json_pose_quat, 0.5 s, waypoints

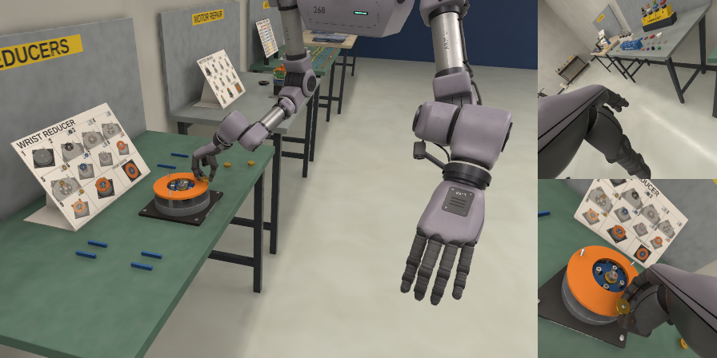R 289 -332 94, -1 -1 -100, 22 -98 1, 17, tips 13 30 124, 22 66 125, 5 57 123, -12 43 55, -28 40 51. L 591 424 299, 0 0 -100, -100 0 0, 96, tips 15 12 123, 26 -105 124, 5 -106 125, -16 -106 122, -40 -102 103. Base. Camera 1125 490 692, -73 -50 -46, -57 82 3
{"right": {"position": [0.289, -0.332, 0.094], "rotation": [0.003, 0.994, 0.110, -0.005], "gripper": 0.017, "thumb": [0.013, 0.030, 0.124], "index": [0.022, 0.066, 0.125], "middle": [0.005, 0.057, 0.123], "ring": [-0.012, 0.043, 0.055], "little": [-0.028, 0.040, 0.051]}, "left": {"position": [0.591, 0.424, 0.299], "rotation": [0.001, 0.707, -0.707, 0.000], "gripper": 0.096, "thumb": [0.015, 0.012, 0.123], "index": [0.026, -0.105, 0.124], "middle": [0.005, -0.106, 0.125], "ring": [-0.016, -0.106, 0.122], "little": [-0.040, -0.102, 0.103]}, "base": [0.000, 0.000, 0.000]}

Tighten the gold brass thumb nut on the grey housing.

{"right": {"position": [0.295, -0.331, 0.095], "rotation": [0.000, 0.972, 0.237, -0.001], "gripper": 0.029, "thumb": [0.015, 0.022, 0.123], "index": [0.023, 0.073, 0.125], "middle": [0.005, 0.068, 0.124], "ring": [-0.012, 0.042, 0.058], "little": [-0.028, 0.039, 0.053]}, "left": {"position": [0.593, 0.425, 0.300], "rotation": [0.000, 0.707, -0.707, 0.000]}}
